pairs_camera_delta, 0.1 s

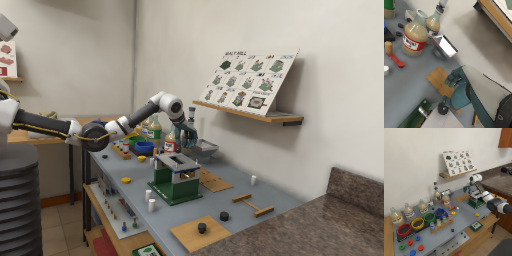R -44 81 1077, -8 97 22, 61 -13 78, 29, tips 10 25 123, 21 70 125, 4 69 125, -13 71 122, -27 72 109. Base. Camera 471, 8 -97 -22

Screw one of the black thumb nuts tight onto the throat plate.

position x=+10 y=+11 z=-17 rotation rx=+0.3 ry=-4.4 rz=-0.9 grip=+30 thumb thumb_x=+0 thumb_y=-31 thumb_z=+0 index index_x=+0 index_y=-1 index_z=+1 middle middle_x=+0 middle_y=+0 middle_z=+0 ring ring_x=+0 ring_y=+0 ring_z=+0 little little_x=+0 little_y=+1 little_z=+0 | base forward=+0 left=+0 turn_left=+0.0
